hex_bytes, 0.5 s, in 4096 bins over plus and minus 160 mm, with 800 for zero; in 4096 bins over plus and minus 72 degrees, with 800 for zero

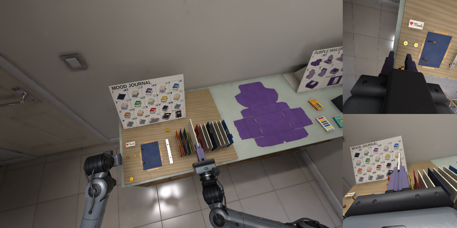R 128 678 183, -21 1 98, 98 1 21, 3. L -279 743 130, -5 97 25, 98 0 21, 30. Base. Head 0 62. Camera 1689, 0 88 47, 100 0 0

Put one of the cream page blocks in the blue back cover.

9246057D38047FD9C2FFF800800800800800800ADD800800800800800
